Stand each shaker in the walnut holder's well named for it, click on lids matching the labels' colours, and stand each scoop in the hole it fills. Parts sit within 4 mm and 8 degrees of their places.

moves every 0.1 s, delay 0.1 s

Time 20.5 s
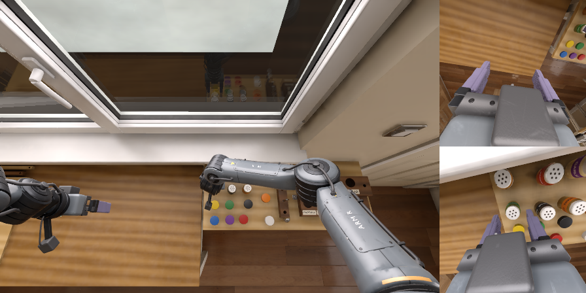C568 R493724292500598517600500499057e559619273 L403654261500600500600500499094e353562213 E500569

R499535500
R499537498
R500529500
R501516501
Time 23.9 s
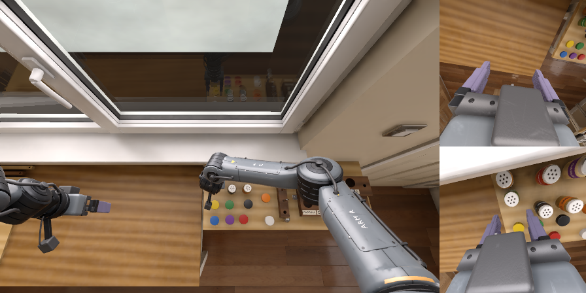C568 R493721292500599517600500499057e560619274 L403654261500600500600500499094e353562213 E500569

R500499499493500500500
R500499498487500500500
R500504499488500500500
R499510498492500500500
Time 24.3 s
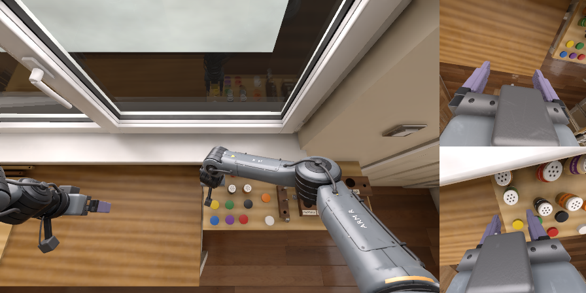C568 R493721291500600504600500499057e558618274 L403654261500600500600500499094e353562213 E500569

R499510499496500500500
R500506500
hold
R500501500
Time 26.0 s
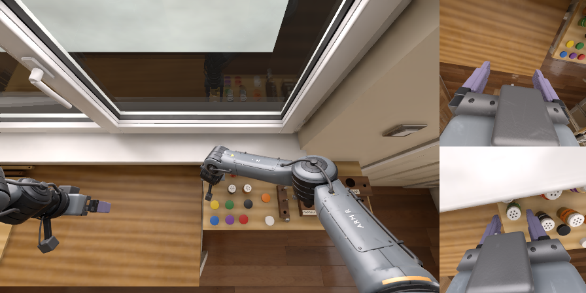C568 R493724300500599517600500500057e557618274 L403653261500600500600500499094e353562213 E500569

R500535500
R499537498
R500530500
R501516501
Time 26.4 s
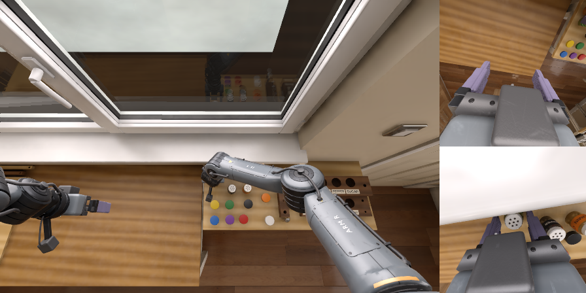C568 R493738300500599517600500500057e550624269 L403653261500600500600500499094e353562213 E500569

R500505500
hold
R500500500500500500472
hold
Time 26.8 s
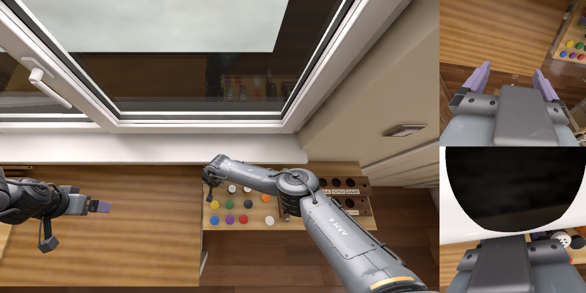C568 R493739300500599517600500500057e549624268 L403653261500600500600500499094e353562213 E500569

hold
hold
hold
hold
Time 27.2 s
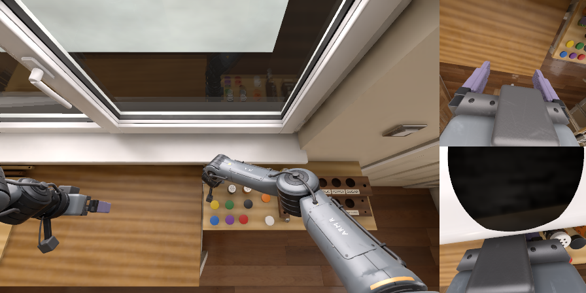C568 R493739300500599517600500500040e549624268 L403653261500600500600500499094e353562213 E500569

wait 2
R500482500e510490510
R500463500e520483517
R503449501e525480518
R507445499e528479517
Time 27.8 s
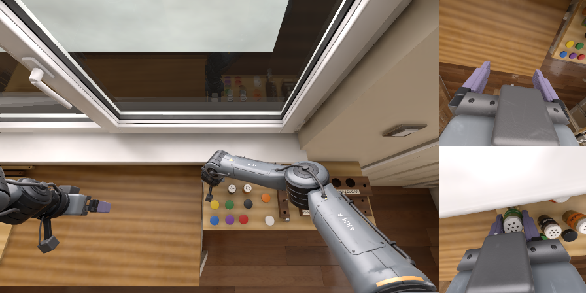C568 R493729300500599517600500500040e554621272 L403654261500600500600500499094e353562213 E500569

R523453497e538481513
R542466494e549485507
R554481491e556488500
R559493489e558490493
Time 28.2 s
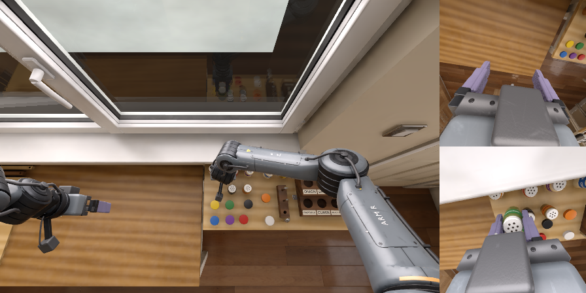C568 R509710298500599517600500500040e577611277 L403654261500600500600500499094e353562213 E500569

R560498489e557490487
R560499489e556488483
R560500490e554485480
R560500489e551484476
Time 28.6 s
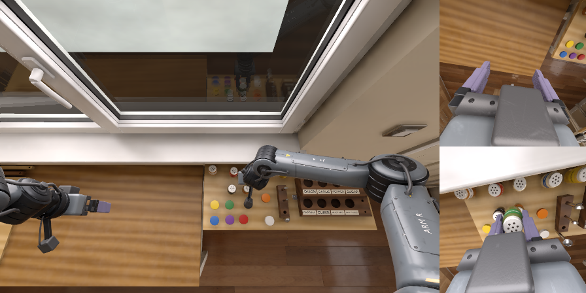C568 R536709293500599517600500500040e602606270 L403654261500600500600500499094e353562213 E500569

R559500489e549483472
R559500489e546482469
R560500490e542481467
R560500490e539480465
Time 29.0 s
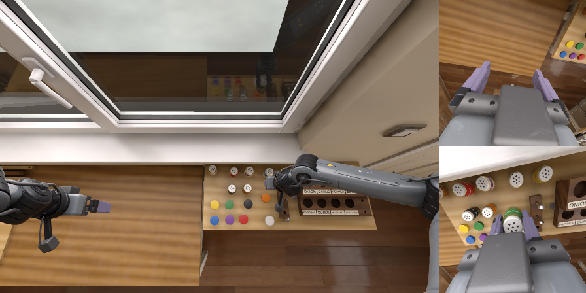C568 R563709288500599517600500500040e622598256 L403654261500600500600500499094e353562213 E500569

R559499490e534480464
R560500490e530479464
R560500490e525480464
R559500489e521481465
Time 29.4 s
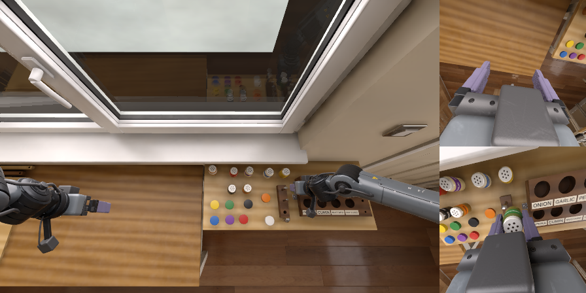C568 R589709283500599517600500500040e636589240 L403654261500600500600500499094e353562213 E500569

R559500489
R560499490
R560499490
R559500489
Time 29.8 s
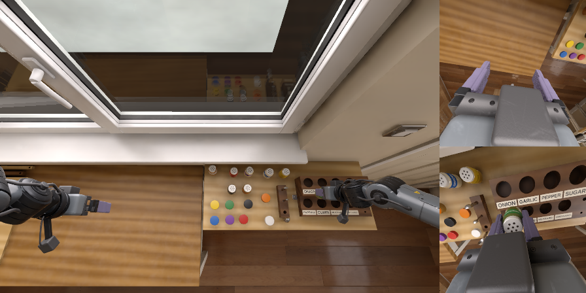C568 R616709278500599517600500500040e642582226 L403654261500600500600500499094e353562213 E500569

R559500490
R560501490
R558507490
R554515490
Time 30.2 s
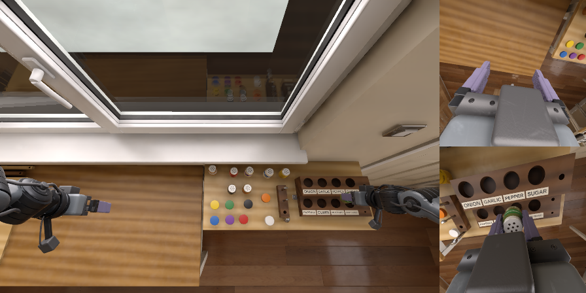C568 R639710274500599517600500500040e644579220 L403654261500600500600500499094e353562213 E500569

R539528493
R523537496e491525523
R509533498e490521522
R502521501e493517513
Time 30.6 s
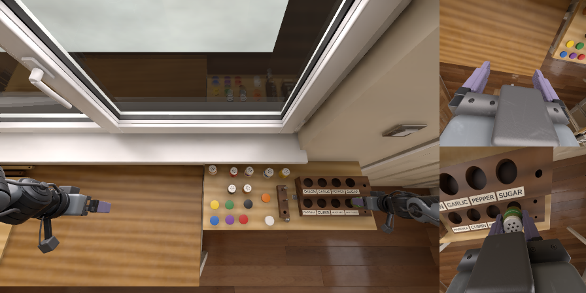C568 R654724271500599517600500500040e641588227 L403654261500600500600500499094e353562213 E500569

R500513500
R499507499
R500503500
hold
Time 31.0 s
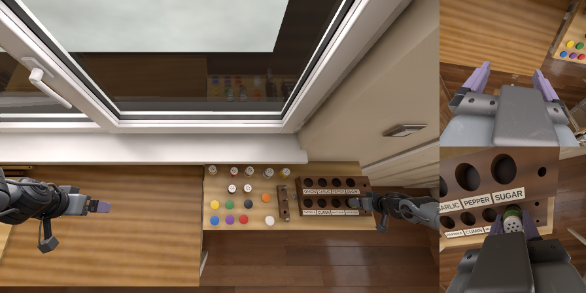C568 R654728271500599517600500500040e639591228 L403653261500600500600500499094e353562213 E500569

hold
R500499500
R500501500
R500509500
R500518499
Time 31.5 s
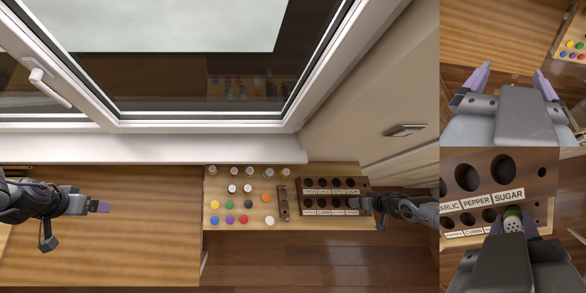C568 R654729271500599517600500500040e638593230 L403653261500600500600500499094e353562213 E500569

R499520499
R501518498500501500512
R501510500
hold
